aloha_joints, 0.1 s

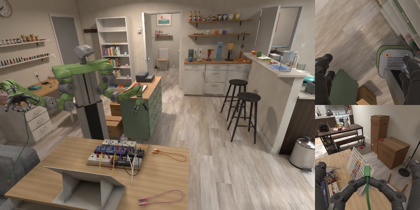R joints 62 19 92 31 105 -120 94, 508 -517 1335, 91 19 -37, 20 -98 0, 126, tips 18 -84 142, 18 82 143, -18 8 143, -18 -10 145. L joints 34 -39 94 63 73 -162 129, 363 385 942, 0 0 -100, 0 -100 0, 126, tips 18 74 147, 18 -74 147, -18 -74 147, -18 74 147. Torso joints 694. Base. Camera 1777 -420 1775, -73 53 -43, 60 80 -4
[0.588, -0.689, 1.648, 1.095, 1.271, -2.834, 2.253, 1.00, 0.018, 0.074, 0.147, 0.018, -0.074, 0.147, -0.018, -0.074, 0.147, -0.018, 0.074, 0.147, 1.074, 0.326, 1.601, 0.544, 1.826, -2.096, 1.646, 1.00, 0.018, -0.084, 0.142, 0.018, 0.082, 0.143, -0.018, 0.008, 0.143, -0.018, -0.010, 0.145, 0.694, 0.000, 0.000, 0.000]

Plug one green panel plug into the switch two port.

[0.588, -0.689, 1.648, 1.095, 1.271, -2.834, 2.253, 1.00, 0.018, 0.074, 0.147, 0.018, -0.074, 0.147, -0.018, -0.074, 0.147, -0.018, 0.074, 0.147, 1.074, 0.338, 1.600, 0.538, 1.827, -2.097, 1.650, 1.00, 0.018, -0.083, 0.143, 0.018, 0.082, 0.143, -0.018, -0.005, 0.136, -0.018, 0.003, 0.139, 0.694, 0.000, 0.000, 0.000]
